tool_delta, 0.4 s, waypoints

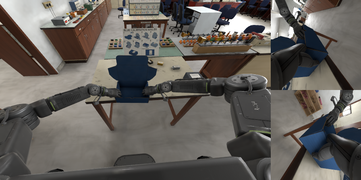R 97 570 427, -4 92 39, -100 -4 -1, 13, tips 12 33 104, 18 59 105, 3 59 104, -10 58 102, -23 59 91. L -151 569 407, 3 92 39, -100 6 -5, 7, tips 11 -41 104, 18 -60 104, 3 -59 105, -11 -61 102, -23 -70 92. Base. Head -4 50. Camera 593, 0 77 64, 100 0 0

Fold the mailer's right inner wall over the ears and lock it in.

R506502510499500500487t498512495i500499500m500500499r500498500l500500500 L502501505500500500494t502492497m500504498r500502499l500500500 B500500500
